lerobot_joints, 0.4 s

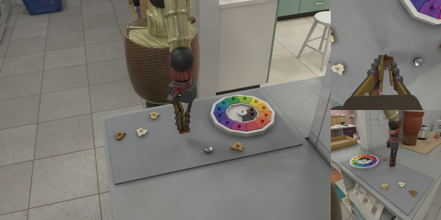R joints 29 26 31 87 0 35 -146, 549 -288 87, 1 -1 -100, 89 45 0, 10. Torso joints 316. Base. Camera 1355 -893 922, -67 44 -60, 58 81 -6
{"j1.pos": 29.1, "j2.pos": 25.9, "j3.pos": 30.9, "j4.pos": 87.0, "j5.pos": -0.1, "j6.pos": 35.4, "j7.pos": -146.0, "grip.pos": 8, "t1.pos": 316.3, "forward.pos": 0.0, "left.pos": 0.0, "turn_left.pos": 0.0}

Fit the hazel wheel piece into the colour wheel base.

{"j1.pos": 20.9, "j2.pos": 21.6, "j3.pos": 32.1, "j4.pos": 91.5, "j5.pos": -0.1, "j6.pos": 34.7, "j7.pos": -108.5, "grip.pos": 5, "t1.pos": 316.2, "forward.pos": 0.2, "left.pos": 0.0, "turn_left.pos": 0.0}
